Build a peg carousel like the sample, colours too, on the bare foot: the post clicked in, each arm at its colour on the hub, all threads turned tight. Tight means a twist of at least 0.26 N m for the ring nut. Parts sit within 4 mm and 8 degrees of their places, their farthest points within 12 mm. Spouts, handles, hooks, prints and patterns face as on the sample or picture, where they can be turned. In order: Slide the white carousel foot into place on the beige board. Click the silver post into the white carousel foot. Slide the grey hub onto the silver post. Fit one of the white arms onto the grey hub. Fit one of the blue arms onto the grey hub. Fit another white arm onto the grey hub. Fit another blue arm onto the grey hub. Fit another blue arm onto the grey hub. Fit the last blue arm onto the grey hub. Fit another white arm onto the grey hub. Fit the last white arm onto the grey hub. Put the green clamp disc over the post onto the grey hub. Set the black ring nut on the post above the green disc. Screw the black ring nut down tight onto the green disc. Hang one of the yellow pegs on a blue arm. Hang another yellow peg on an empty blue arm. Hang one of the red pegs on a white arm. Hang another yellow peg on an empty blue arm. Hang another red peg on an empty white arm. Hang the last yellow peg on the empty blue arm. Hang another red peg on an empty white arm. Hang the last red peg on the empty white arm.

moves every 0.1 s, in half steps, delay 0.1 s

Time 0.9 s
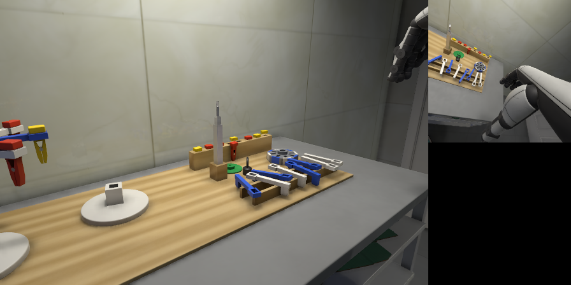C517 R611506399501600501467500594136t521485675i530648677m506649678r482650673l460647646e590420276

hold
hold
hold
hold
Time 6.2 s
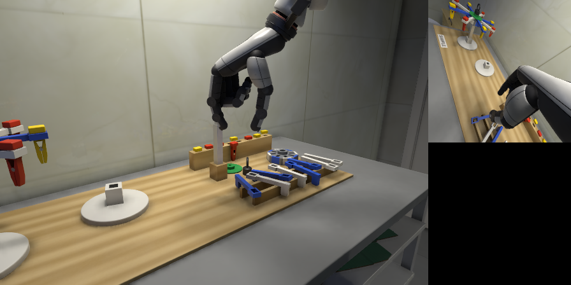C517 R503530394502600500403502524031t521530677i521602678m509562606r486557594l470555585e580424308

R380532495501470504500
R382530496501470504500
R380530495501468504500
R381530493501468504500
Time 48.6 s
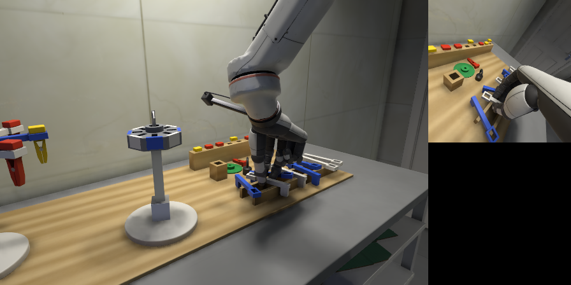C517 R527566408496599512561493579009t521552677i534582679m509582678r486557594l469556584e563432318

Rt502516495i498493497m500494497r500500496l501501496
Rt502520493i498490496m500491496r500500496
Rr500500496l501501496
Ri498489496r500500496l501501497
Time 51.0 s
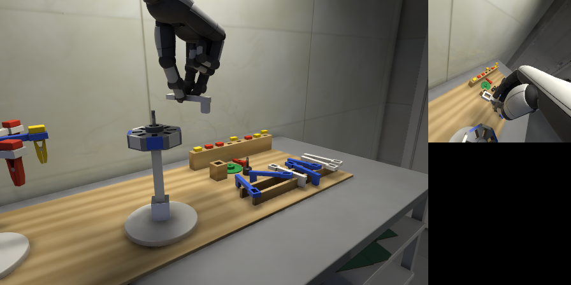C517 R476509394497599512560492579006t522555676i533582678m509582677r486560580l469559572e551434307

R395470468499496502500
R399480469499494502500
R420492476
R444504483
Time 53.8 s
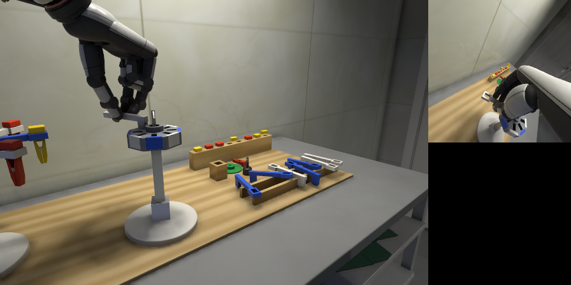C517 R450520385497599515555489583006t521554676i534581678m509581677r485561579l469559572e534447308

R502520499
R504516499
R504510499
hold
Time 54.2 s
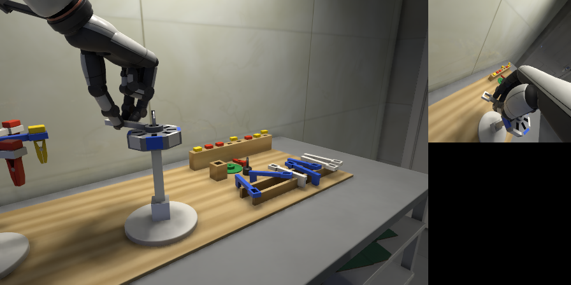C517 R450523385497599515555489583006t521554676i533582678m509581677r485561579l469559572e533447308

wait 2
Rt501509497i499495498m500496498
Rt499500500i500499500m500499500
Rt500499500i500501500m500501500
R502498499t500499500i500502500m500502500
Rt500498500i500502500m500502500
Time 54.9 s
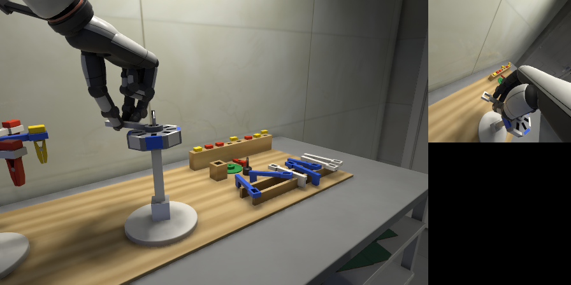C517 R450524385497599515555489583009t522553676i534583678m509583677r485561579l469559572e533448308

Rt500497500i500503500m500503500
Rt500491500i500506500m500507500r500498505l501498504
hold
Rm500503501r501496506l501497508
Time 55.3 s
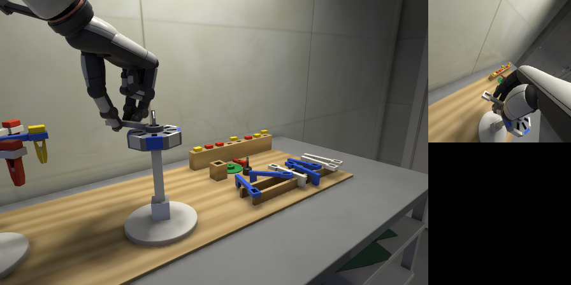C517 R450524385497599515555489583020t521547676i534588678m509588677r485559582l469558575e533448308

Rr500499507l500499505
R502486499r500499506l500500504
R504466499r500501505l501500502
R511456503r500500503l501500502
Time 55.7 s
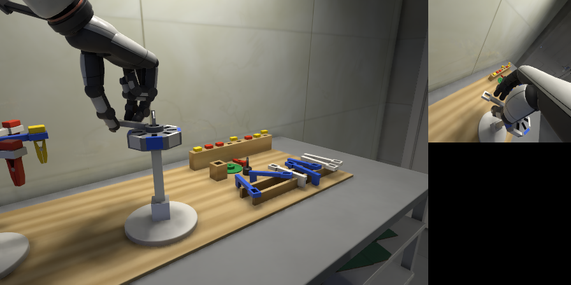C517 R450522385497599515555489583025t521543676i534590678m509590678r486557590l469556581e534447308

R526462510r500500503l501500502
R552478522498500499500t500501500i500499500m500499500l501499502
R579496534t500506499i499496499m500497499r500500499l501500500
R599508545498498499500t500501500i500499500m500499500r500500501l500500501
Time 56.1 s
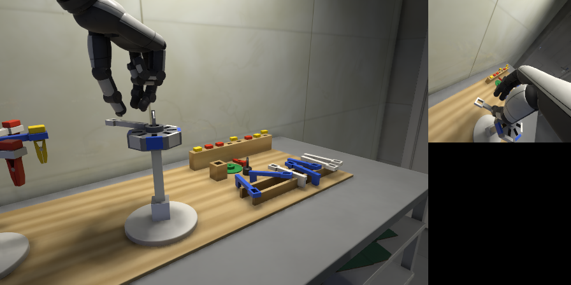C517 R458516389497599514555490583024t521544676i534589678m509589678r486557593l470555584e542441308

R609512548t500506499i500497499m500497499r500500498l500500499
R613512549499500498500t500498501i500501501m500501501r500500501l500500501
R615514549497500497500
R611522548497498497500
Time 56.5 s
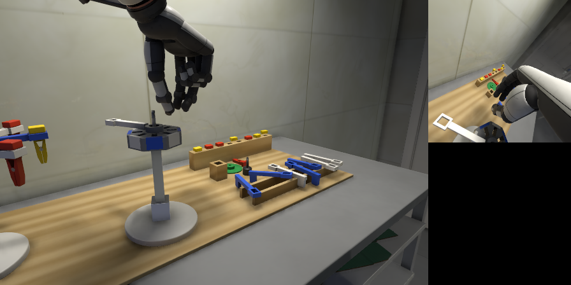C517 R481519400498599512554491584020t521547676i533588678m509588678r486557593l469556584e556432309

R609530548495496494500
R605544546494496492500
R599556547493494489500
R593566545491492489500
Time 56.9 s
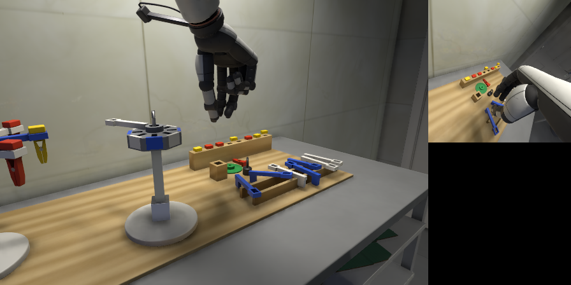C517 R505528410501600508550493586022t521545677i533589679m509589678r486557594l469556584e564429311

R586572541489492488500
R575572535491492489500
R560564529493492489500
R542556519496494493500
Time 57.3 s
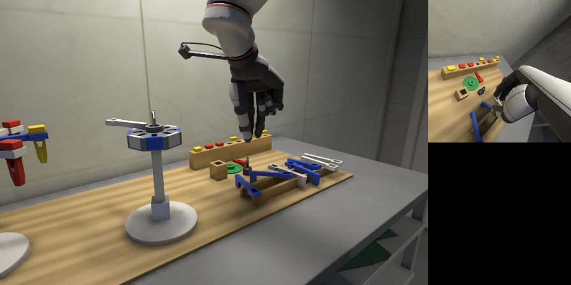C517 R522543418509600499544497590022t521545677i533589679m509589678r486557594l469556584e565432318

R522558509
R508552502501500498500
R501538498
R499520498
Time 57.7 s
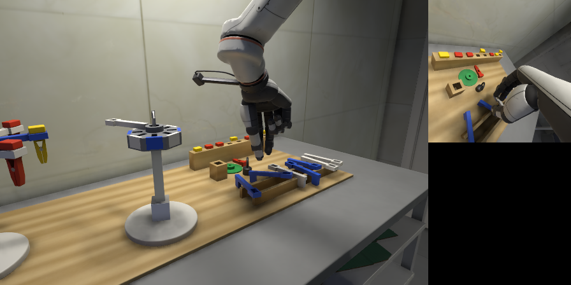C517 R527555421512599497542497591022t521545677i533589679m509589678r486557594l469556584e563435323

R501506498
hold
R502498499
hold
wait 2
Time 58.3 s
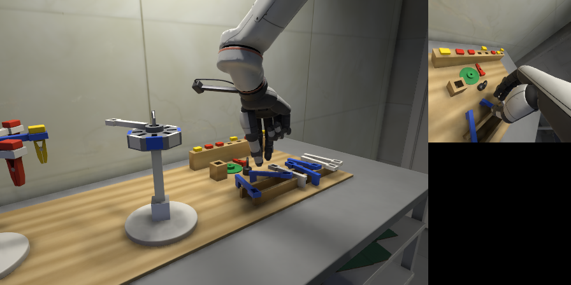C517 R526557420512599498542497591022t521545677i533589679m509589678r486557594l469556584e562435323

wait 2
R502514499
R502530499
R502538499499500502500
R501530498
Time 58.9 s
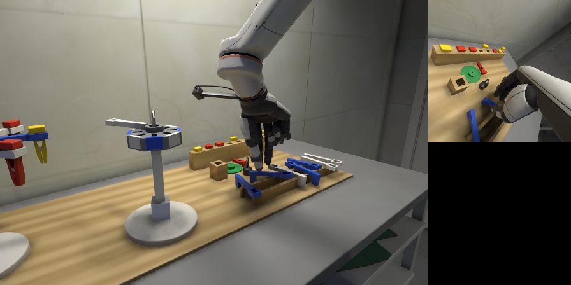C517 R526563420511599497542497591022t521545677i533589679m509589678r486557594l469556584e561437325

R502524499
R502520499
R502512499
hold
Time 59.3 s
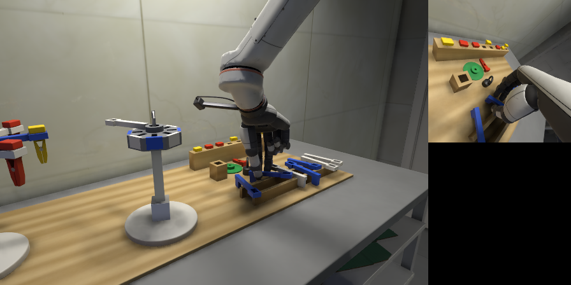C517 R526567420511599497542498591022t521545677i533589679m509589678r486557594l469556584e560438327

hold
Rt500503500i500495500m500496500
Rt500505500i500493500m500494500
Rt500505500i500493500m500494500
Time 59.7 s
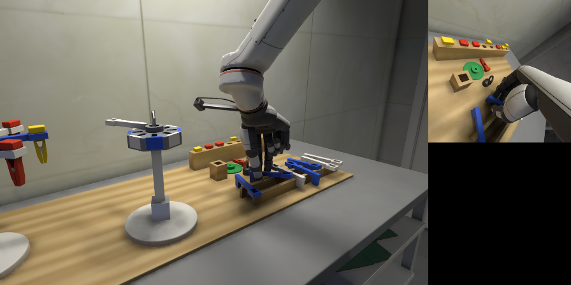C517 R526567420511599498542498591016t521547677i533584679m509585678r486557594l469556584e560438327

Rt500505500i500495499m500494499
Rt500505500
Rt500505498i500496498r500500499
Rt501513495i499493497m499495497r500500496l501500497
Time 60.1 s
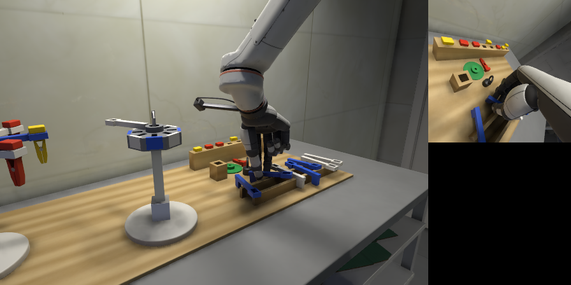C517 R526567420511599498542498591008t522551677i534580678m509581678r486557594l469556584e560438327

Rt502518493i498490497m499492496l501501496
Rt502518494m499491496r500500496
Rt502518494i498490497r500500496l501501496
Rr500500496
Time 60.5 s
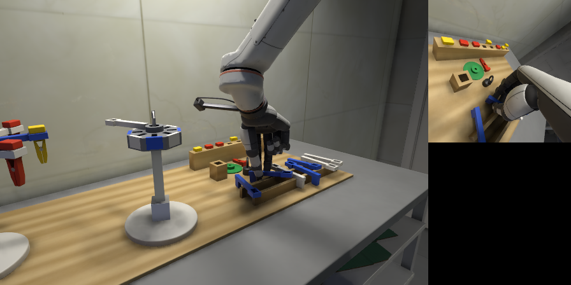C517 R526567420511599498542498591006t521552676i533579678m509580677r486557588l470557580e560438327

Rt502519493r500501496l501501497
Rr500501496l500501497
R501494498t502518494r500501496l500501497
R501474498
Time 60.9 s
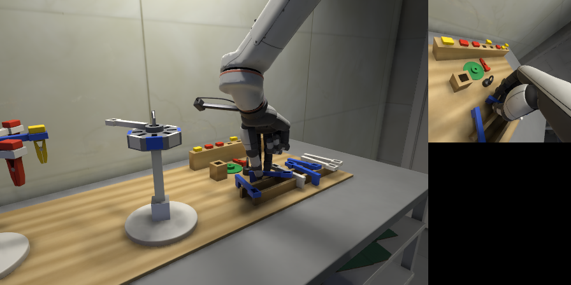C517 R526567420511599498542498591006t521552676i533579678m509580677r486558583l470558575e560438327

R501448498r499501497l500501497
R497426497502496501500
R491414489502494501500
R476416474499490502500t502517494r500502499
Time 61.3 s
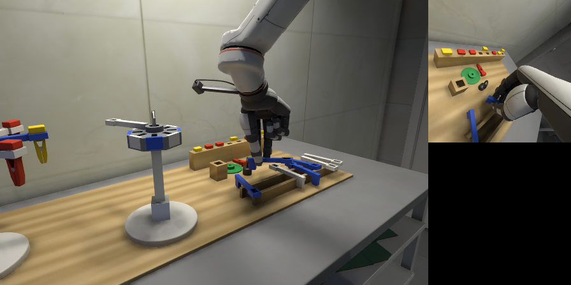C517 R525553419511599499540496591006t521552676i533579678m509580677r486559580l469559573e564433321

R460418459501484502500
R445426441501478502500
R433430432501474502500
R426432426503472505500
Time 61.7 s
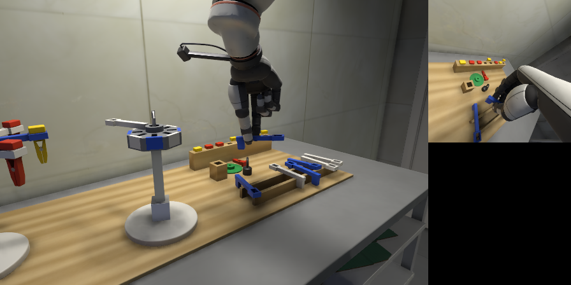C517 R513537408509600502526495597006t521552676i533579678m509580677r486560580l469559572e569427308

R425432423503470505500
R425430423501468504500
R426432426498470506500
R424430425500470506500
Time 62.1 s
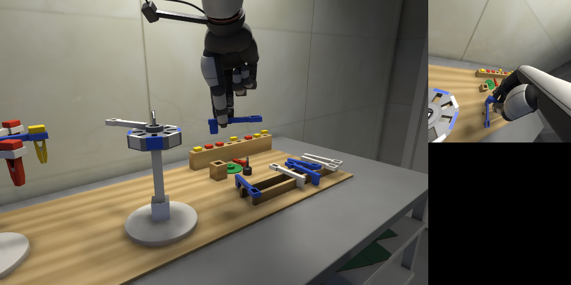C517 R497522392505600506503493600006t521552676i533579678m509580677r486560580l469559572e575423298

R428434428500472506500
R441444440498476506500
R457460456498482506500
R473484473499488504500
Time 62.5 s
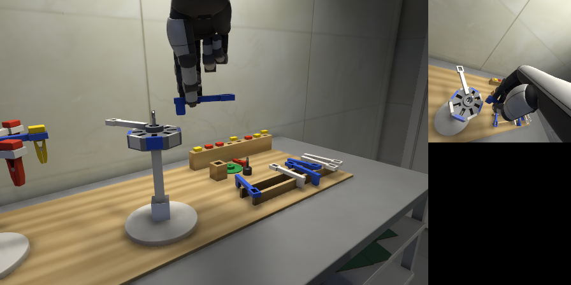C517 R483510379501600508486492599006t521552676i533579678m509580677r486560580l469559572e579422292

R486506485
R497520495498498501500
R502522499
R504514501
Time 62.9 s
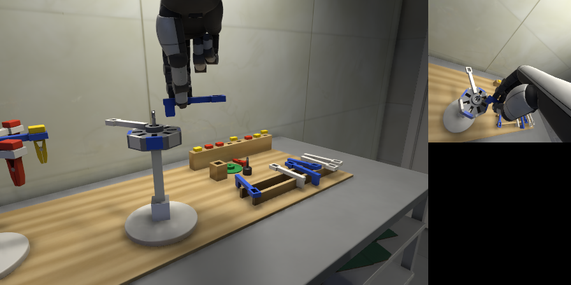C517 R481513377500600507483493598006t521552676i533579678m509580677r486560580l469559572e579422293

R502504501499500502500
hold
hold
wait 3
R504506499
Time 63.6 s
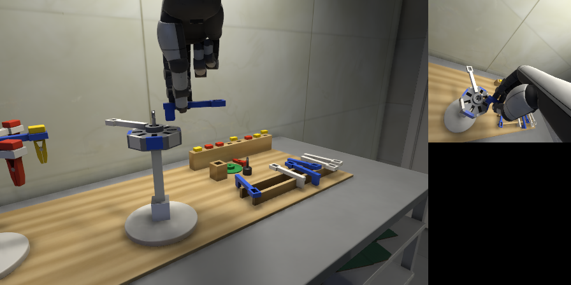C517 R481514377499600507483493598006t521552676i533579678m509580677r486560580l469559572e578422293

R506516500499500502500
R506518500
R504516499501502502500
R502516499
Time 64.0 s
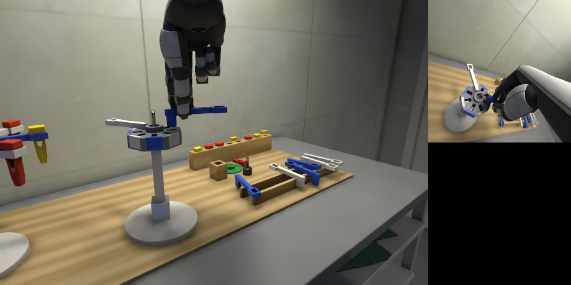C517 R481518377498600507484492598006t521552676i533579678m509580677r486560580l469559572e578422293

R502516499
hold
hold
hold
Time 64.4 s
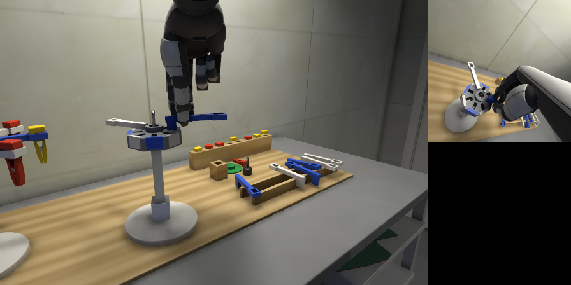C517 R481520377498600507484492598006t521552676i533579678m509580677r486560580l469559572e578422293

R502490499
R502486501
R502494501499500502500
R503508503498500501500
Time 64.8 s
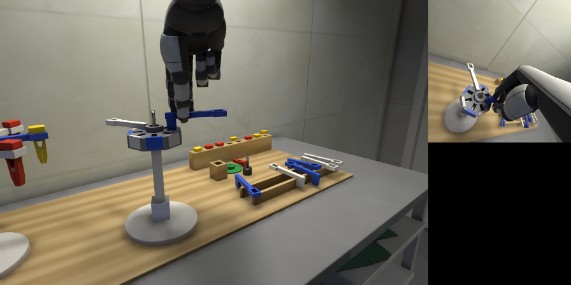C517 R481518377497600507484492598006t521552676i533579678m509580677r486560580l469559572e578422293

R504514501
R502514501
R502508499
hold
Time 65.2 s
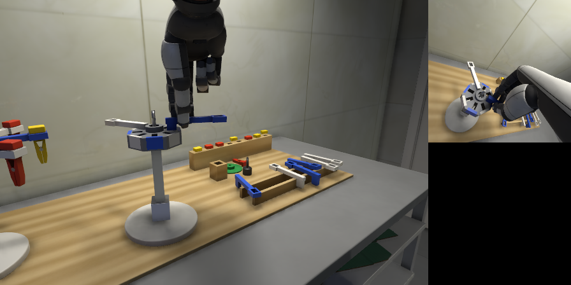C517 R481521377497600506484493599006t521552676i533579678m509580677r486560580l469559572e577422294

hold
hold
R502506501
R502514501
R502518499
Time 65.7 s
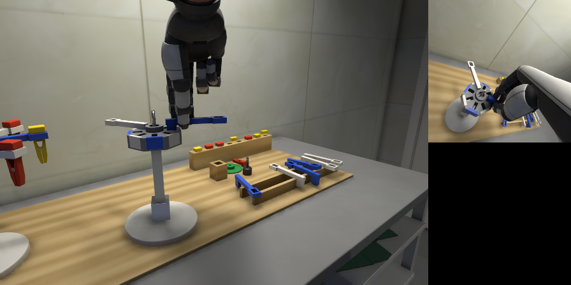C517 R481522377497600506484493599006t521552676i533579678m509580677r486560580l469559572e576422294

R504514499
R504514499
hold
R502514499498500499500t502519494i498491497m500493497r499501499
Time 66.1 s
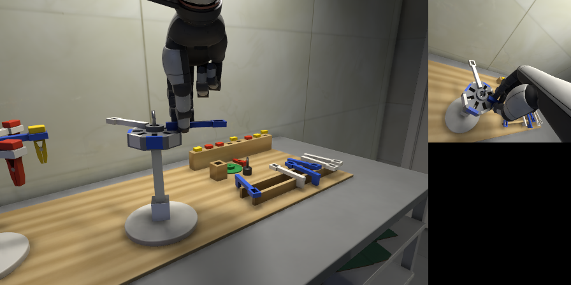C517 R481523377496600507484492598006t521551676i533578677m509579677r486560580l469559572e577422294

hold
hold
R502506499
R502500499t502514496i499494498m499495498
R502498499t501504499i500498499m500498499
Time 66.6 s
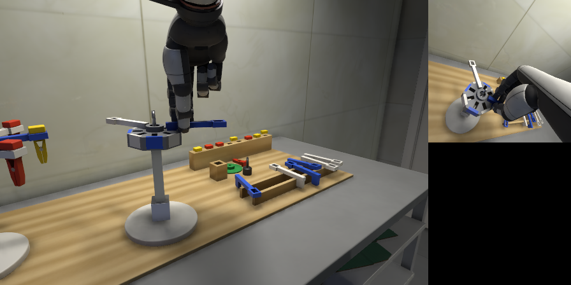C517 R481523377496600507484493598006t521552676i533578678m509580678r485561579l469559572e577422294

Rt500499500i500500499m500501500
Rt500499500i500501500
Rt500498500i500502500m500502500
Rt500498500i500502500m500503500
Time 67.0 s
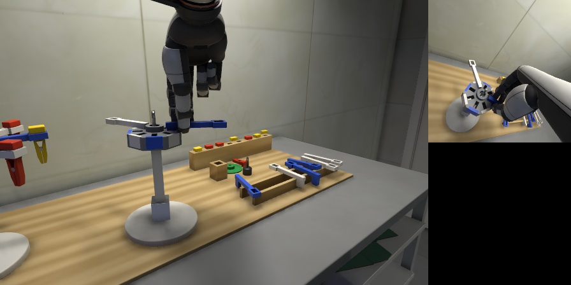C517 R481523377497600506484493598010t521549676i533579678m509581678r485561579l469559572e577422294

Rt500496500i500504500m500504500
Rt500497500
Rt500500499i499504501
Rt500501500i499502500r501500500l499500500
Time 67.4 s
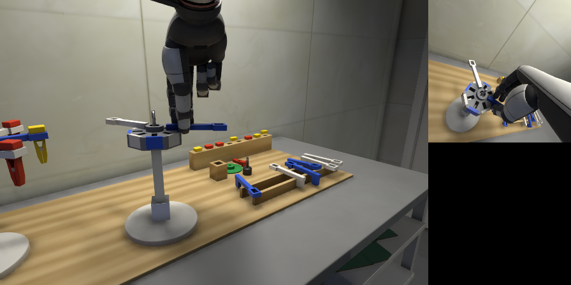C517 R481523377497600506484493598017t521546676i533583678m509585678r485561579l469559572e577422294

hold
R502494501
R502488501i501500500
Rm500501500r500499501l501499501
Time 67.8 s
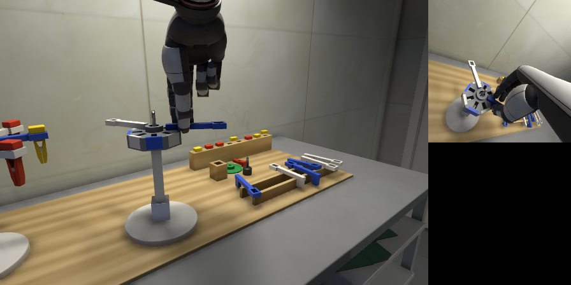C517 R481522377497600506484493599017t521547676i533584677m509585678r486561579l468559572e577422294

Ri501502500r499500505l501500502
Rm500501500r499498505l502497507
Rr500497510l501498505
R504494499t501498500i500503500m500503500r500498507l501498508
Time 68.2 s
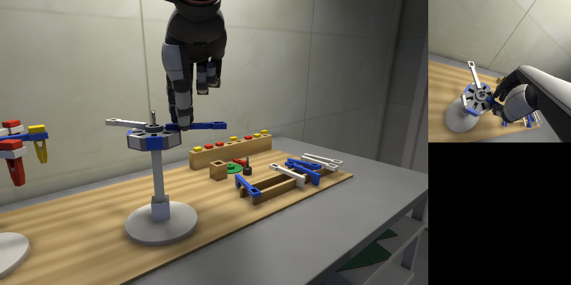C517 R481522377497600506484493599018t521547676i533586677m509586678r486558586l469556578e577422294

R506476502r500499506
R509458505m500502500r500500503l501499504
R523454513500504500500t500499500r500500503l501500502
R542462525500510500500
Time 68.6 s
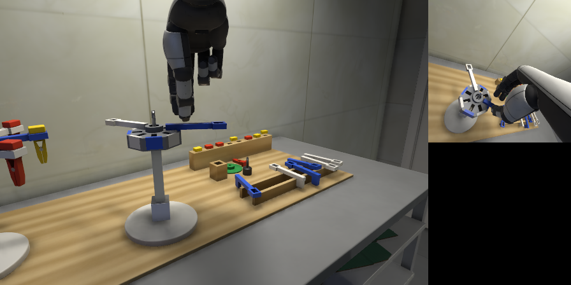C517 R484515378497600506485493599023t522545676i533589677m509589678r486557593l470555584e580421292

R568472544499516502500l500500501
R590478556499522502500
R596494562502528501500
R596512562502536501500
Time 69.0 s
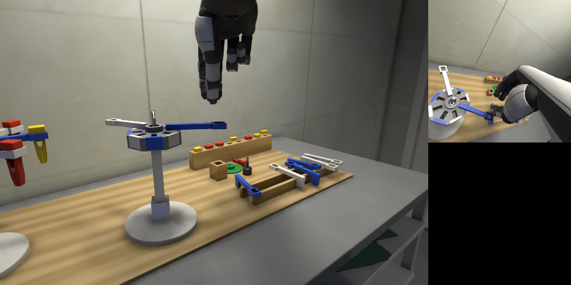C517 R501511390496600507501493600023t521545676i533589677m509589678r486557594l470555585e585421291

R588540556502544501500
R582560552502550501500
R582572552502556501500
R584574553504558501500
